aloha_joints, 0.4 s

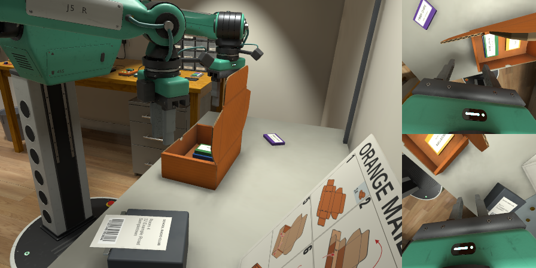R joints 102 34 -106 92 100 -81 -18, 627 -163 972, -2 0 -100, 96 -27 -2, 30. L joints 80 43 -79 108 84 -95 54, 558 183 953, 0 -1 -100, -17 -98 1, 69. Torso joints 615. Base. Camera 1009 -572 1213, -53 75 -39, 81 59 3
[1.400, 0.745, -1.382, 1.876, 1.475, -1.666, 0.941, 0.63, 1.778, 0.592, -1.846, 1.613, 1.752, -1.412, -0.311, 0.28, 0.615, 0.000, 0.000, 0.000]

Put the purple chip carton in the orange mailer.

[1.397, 0.878, -1.385, 1.716, 1.472, -1.629, 0.310, 0.63, 1.778, 0.591, -1.846, 1.610, 1.752, -1.413, -0.313, 0.28, 0.614, 0.000, 0.000, 0.000]
